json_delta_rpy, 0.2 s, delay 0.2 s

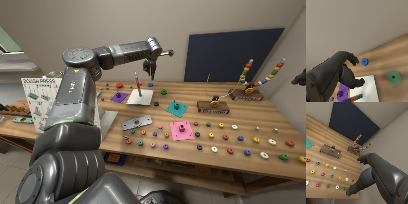R 518 -100 274, 0 0 -100, 96 26 0, 96, tips 15 -12 123, 21 106 124, 4 106 125, -13 107 122, -28 104 102. L 593 491 119, -13 7 -99, -64 -76 3, 54, tips 15 -12 124, 24 -81 126, 6 -81 125, -10 -40 66, -21 -40 59. Base. Head 40 36. Camera 136 57 461, 52 52 -68, 63 -77 -10

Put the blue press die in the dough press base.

{"left": {"position": {"x": 14.8, "y": 22.4, "z": -27.0}, "rotation": {"roll": 1.2, "pitch": 0.6, "yaw": 7.0}}}
